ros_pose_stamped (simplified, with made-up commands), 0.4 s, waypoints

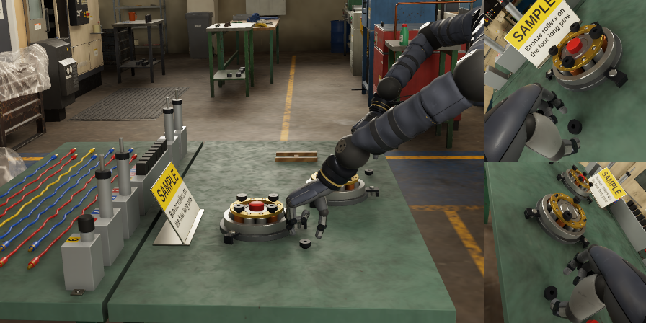R 401 -143 909, 0 0 -100, 52 85 0, 28, tips 15 17 124, 15 77 126, 6 43 74, -10 40 66, -21 39 59. L 462 450 889, 0 1 -100, -100 -1 0, 28, tips 15 -17 125, 15 -76 126, 7 -43 74, -9 -40 66, -21 -39 59. Base. Camera 148 1788 1435, 31 -91 -27, -95 -32 -3
right_pose: {position: {x: 0.4013, y: -0.1431, z: 0.9087}, orientation: {x: 0.271, y: 0.963, z: 0.001, w: 0.002}}
right_gripper: {position: 0.0283}
right_thumb: {thumb_x: 0.0150, thumb_y: 0.0169, thumb_z: 0.1243}
right_index: {index_x: 0.0146, index_y: 0.0769, index_z: 0.1256}
right_middle: {middle_x: 0.0064, middle_y: 0.0434, middle_z: 0.0740}
right_ring: {ring_x: -0.0101, ring_y: 0.0404, ring_z: 0.0660}
right_little: {little_x: -0.0214, little_y: 0.0387, little_z: 0.0592}
left_pose: {position: {x: 0.4619, y: 0.4501, z: 0.8885}, orientation: {x: -0.709, y: 0.705, z: 0.001, w: 0.002}}
left_gripper: {position: 0.0279}
left_thumb: {thumb_x: 0.0152, thumb_y: -0.0170, thumb_z: 0.1246}
left_index: {index_x: 0.0151, index_y: -0.0765, index_z: 0.1255}
left_middle: {middle_x: 0.0066, middle_y: -0.0433, middle_z: 0.0743}
left_ring: {ring_x: -0.0095, ring_y: -0.0399, ring_z: 0.0656}
left_little: {little_x: -0.0213, little_y: -0.0391, little_z: 0.0594}
base: {forward: 0.0000, left: 0.0000, turn_left: 0.000}

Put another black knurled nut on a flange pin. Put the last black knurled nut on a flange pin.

right_pose: {position: {x: 0.4006, y: -0.1473, z: 0.8876}, orientation: {x: 0.263, y: 0.965, z: 0.000, w: 0.002}}
right_gripper: {position: 0.0284}
right_thumb: {thumb_x: 0.0155, thumb_y: 0.0167, thumb_z: 0.1243}
right_index: {index_x: 0.0150, index_y: 0.0765, index_z: 0.1262}
right_middle: {middle_x: 0.0064, middle_y: 0.0434, middle_z: 0.0741}
right_ring: {ring_x: -0.0101, ring_y: 0.0405, ring_z: 0.0662}
right_little: {little_x: -0.0211, little_y: 0.0388, little_z: 0.0592}
left_pose: {position: {x: 0.4627, y: 0.4502, z: 0.8876}, orientation: {x: -0.709, y: 0.705, z: 0.002, w: 0.002}}
left_thumb: {thumb_x: 0.0153, thumb_y: -0.0168, thumb_z: 0.1246}
left_index: {index_x: 0.0151, index_y: -0.0760, index_z: 0.1255}
left_middle: {middle_x: 0.0066, middle_y: -0.0433, middle_z: 0.0744}
left_ring: {ring_x: -0.0095, ring_y: -0.0399, ring_z: 0.0652}
left_little: {little_x: -0.0211, little_y: -0.0390, little_z: 0.0588}
base: {forward: -0.0001, left: 0.0000, turn_left: 0.000}
